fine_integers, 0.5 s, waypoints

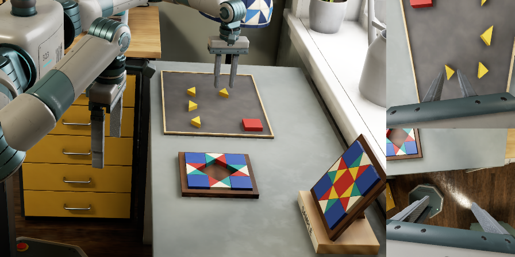R 380 -351 228, 0 0 -100, 0 -100 0, 128. L 567 454 50, 0 0 -100, -95 -32 0, 41. Camera 706 -1547 967, -10 87 -48, 98 16 8
38044,-35091,22762,31409,-20,-43,12800,56729,45419,4971,25504,-18323,55,4055

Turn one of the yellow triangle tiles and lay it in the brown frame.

38039,-35100,22760,31418,-20,-26,12800,56706,45400,3058,25506,-18319,53,4055
